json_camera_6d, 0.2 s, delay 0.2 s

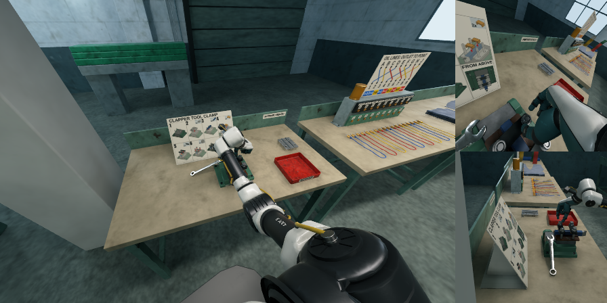R 67 9 846, -14 64 75, 74 -43 51, 18, tips 15 24 124, 15 70 125, 7 43 73, -10 40 65, -22 39 58. Base. Camera 1568, 0 -76 -65
{"arm": {"position": [0.067, 0.009, 0.846], "rotation": [-0.654, -0.631, 0.417, 0.743, -0.431, 0.512], "gripper": 0.018, "thumb": [0.015, 0.024, 0.124], "index": [0.015, 0.070, 0.125], "middle": [0.007, 0.043, 0.073], "ring": [-0.010, 0.040, 0.065], "little": [-0.022, 0.039, 0.058]}, "base": [0.000, 0.000, 0.000]}

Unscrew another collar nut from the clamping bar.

{"arm": {"position": [0.033, 0.014, 0.835], "rotation": [-0.337, -0.762, 0.553, 0.939, -0.225, 0.261], "gripper": 0.018, "thumb": [0.015, 0.024, 0.124], "index": [0.015, 0.069, 0.125], "middle": [0.007, 0.043, 0.074], "ring": [-0.010, 0.040, 0.066], "little": [-0.021, 0.039, 0.060]}, "base": [0.000, 0.000, 0.000]}
